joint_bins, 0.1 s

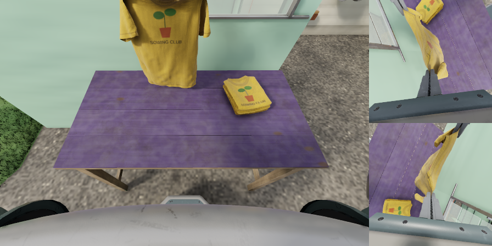R joints 115 19 -96 74 -74 80 -52, 737 -42 445, 27 20 -94, 91 26 32, 2. L joints 117 34 -100 79 108 -80 -62, 736 185 445, 27 -21 -94, -91 26 -32, 3. Torso joints 741. Base. Head 0 58. Camera 126 1 651, 53 0 -85, 0 -100 0

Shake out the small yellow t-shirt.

125 127 129 121 125 122 124 0 126 126 126 120 128 135 124 0 128 128 128 128 128 128
